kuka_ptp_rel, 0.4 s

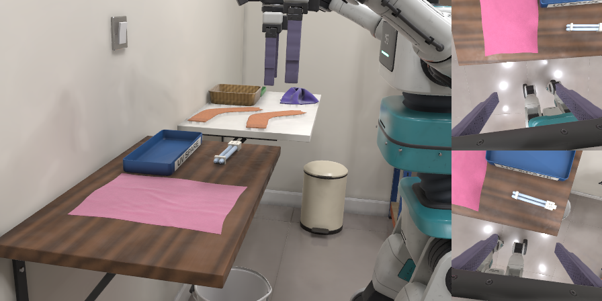R joints 116 40 -93 106 -67 97 -114, 409 -163 231, 0 0 -100, 0 -100 0, 128. L joints 123 37 -87 110 123 -101 77, 349 129 286, 0 0 -100, 0 -100 0, 128. Torso joints 370. Base. Camera 333 1204 434, 13 -95 -29, -99 -15 2

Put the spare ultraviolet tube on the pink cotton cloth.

R: PTP_REL {A1 0.18, A2 0.12, A3 0.13, A4 0.41, A5 0.12, A6 0.02, A7 0.32}
L: PTP_REL {A1 0.20, A2 0.10, A3 0.14, A4 0.36, A5 0.18, A6 0.02, A7 0.31}
SET_base({forward 105.9, left 5.9, turn_left 5.66})
